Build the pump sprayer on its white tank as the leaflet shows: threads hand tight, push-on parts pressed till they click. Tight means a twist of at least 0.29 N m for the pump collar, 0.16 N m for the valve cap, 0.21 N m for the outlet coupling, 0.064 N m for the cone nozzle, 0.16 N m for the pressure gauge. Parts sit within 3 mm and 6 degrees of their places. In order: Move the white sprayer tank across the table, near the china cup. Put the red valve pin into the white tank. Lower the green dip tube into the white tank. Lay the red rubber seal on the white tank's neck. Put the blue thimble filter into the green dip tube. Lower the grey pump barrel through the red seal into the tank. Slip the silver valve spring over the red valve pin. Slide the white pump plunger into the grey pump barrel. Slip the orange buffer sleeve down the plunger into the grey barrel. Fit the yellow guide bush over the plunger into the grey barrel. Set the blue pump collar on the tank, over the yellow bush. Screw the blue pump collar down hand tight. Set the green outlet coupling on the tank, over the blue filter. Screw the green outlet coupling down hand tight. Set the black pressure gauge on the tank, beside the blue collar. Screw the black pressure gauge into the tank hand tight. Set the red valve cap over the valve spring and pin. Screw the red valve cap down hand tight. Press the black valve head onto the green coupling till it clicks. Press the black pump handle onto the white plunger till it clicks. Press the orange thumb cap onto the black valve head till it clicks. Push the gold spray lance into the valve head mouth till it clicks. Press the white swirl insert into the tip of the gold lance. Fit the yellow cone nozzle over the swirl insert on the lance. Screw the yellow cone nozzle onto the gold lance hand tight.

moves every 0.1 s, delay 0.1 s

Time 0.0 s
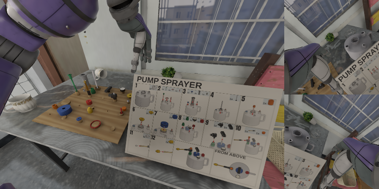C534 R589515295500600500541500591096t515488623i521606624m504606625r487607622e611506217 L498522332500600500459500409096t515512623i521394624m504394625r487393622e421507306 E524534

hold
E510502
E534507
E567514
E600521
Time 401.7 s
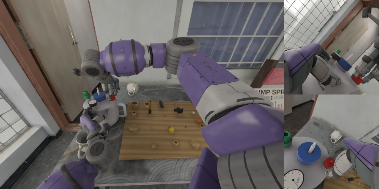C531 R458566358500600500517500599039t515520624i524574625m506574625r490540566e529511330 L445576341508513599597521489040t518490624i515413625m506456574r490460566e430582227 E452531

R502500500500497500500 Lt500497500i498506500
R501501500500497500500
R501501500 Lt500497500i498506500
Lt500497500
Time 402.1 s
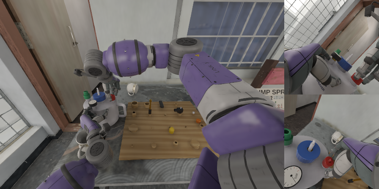C531 R459566358500600500512500599039t515520624i524574625m506574625r490540566e532511331 L445576341508513599597521489040t518490624i515413625m506456574r490460566e430582227 E452531

Lt500498500i499507500
hold
Li498507500
R498501501t500505500i500495500m500495500 Lt499498500
R495502503t500511500i500490500m500489500
R495502504t500504499i500499500m500498499
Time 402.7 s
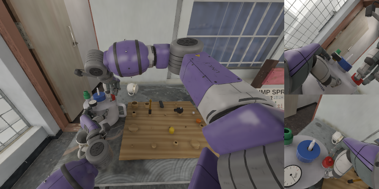C531 R459566359500600500511500599034t515522624i524572625m507571626r490540566e531511331 L445576341508513599597521490041t518491624i515414626m506456574r490460566e430582227 E452531

R497501502500499500500t501512497i499495499m500496498r500500498
Rt503525491i498490496m499492495r500500497 Lt499498500
Rt503526490i499488496m499489495
R500500501500501500500t503524492i499487497m499487496r500500497
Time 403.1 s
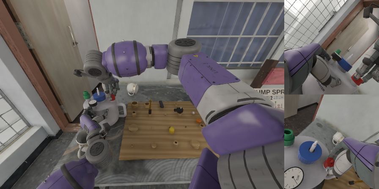C531 R458566359500600500510500599025t515528623i523568625m506568624r490540564e531512331 L445576341508512599597521490041t518491624i515415626m506456574r490460566e430582227 E452531

Ri499487497r500500497 Lt499499500
R500499500500500500500m500488496
Rr500500497e500496499
hold
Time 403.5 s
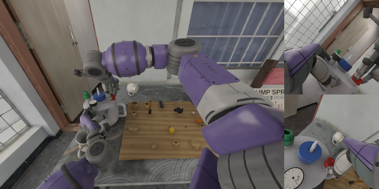C531 R458566359500600500511500599023t515529623i524568625m506566624r490540560e531512331 L445575341508512599597521490041t517491624i515415626m506456574r490460566e430582227 E452531

hold
Rr500501498 Li499505499
R499500501500503500500
R499500501500509500500
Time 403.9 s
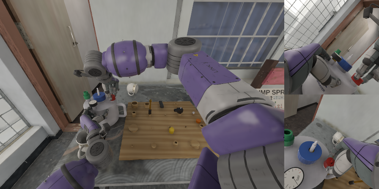C531 R458567359500600500511500599023t515529623i524568625m506566624r490541558e531511331 L445576341508512599597521490041t517491624i515415625m506456574r490460566e430582227 E452531

R500500500500511500500r500501499 Li498504500
R500500500500507500500t505527490i498486496m500487495 Lt499499500
Rt506531488i497485495m500485494r500501499
Rt507534485i497483494m499483492
